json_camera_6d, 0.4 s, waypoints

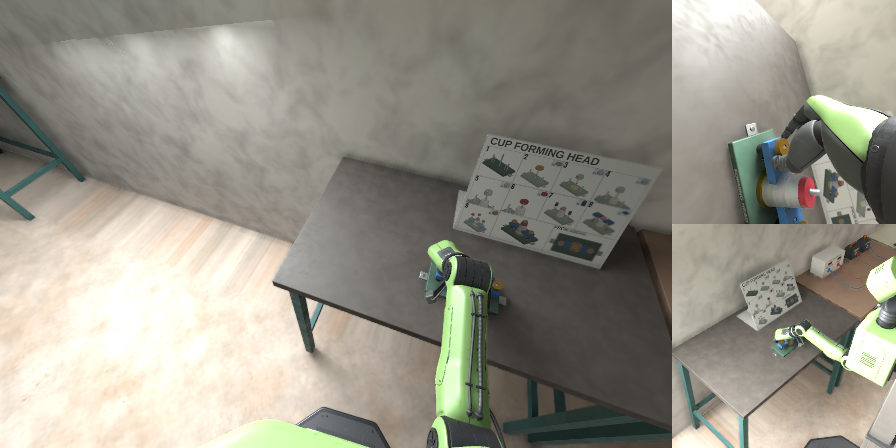R 288 121 776, 39 48 78, -28 -75 60, 18, tips 15 24 125, 15 71 125, 6 44 74, -10 40 66. Base. Camera 752, 0 -62 -78
{"arm": {"position": [0.288, 0.121, 0.776], "rotation": [-0.876, 0.454, 0.164, -0.277, -0.752, 0.598], "gripper": 0.018, "thumb": [0.015, 0.024, 0.125], "index": [0.015, 0.071, 0.125], "middle": [0.006, 0.044, 0.074], "ring": [-0.010, 0.040, 0.066]}, "base": [0.000, 0.000, 0.000]}

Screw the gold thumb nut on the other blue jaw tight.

{"arm": {"position": [0.289, 0.121, 0.776], "rotation": [-0.877, 0.451, 0.166, -0.273, -0.752, 0.599], "gripper": 0.000, "thumb": [0.015, 0.036, 0.125], "index": [0.015, 0.067, 0.125], "middle": [0.006, 0.044, 0.074], "ring": [-0.010, 0.040, 0.065]}, "base": [0.000, 0.000, -0.001]}
